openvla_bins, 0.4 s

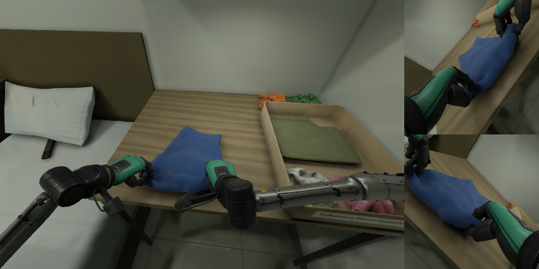R 31 152 493, -3 59 81, -15 -80 58, 5, tips 19 39 124, 22 60 126, 3 58 126, -13 55 121, -28 57 109. L -179 146 499, 9 61 79, -50 71 -50, 2, tips 15 -43 122, 21 -60 126, 3 -61 126, -12 -53 122, -27 -54 109. Base. Head 0 35. Camera 1275, 0 -72 -70

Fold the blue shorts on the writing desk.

128 128 128 128 128 128 30 126 123 129 127 130 128 128 129 128 128 128 128 128 129 128 128 128 128 128 128 128 28 127 145 134 129 120 131 128 123 130 128 123 128 128 124 128 128 128 128 128 128
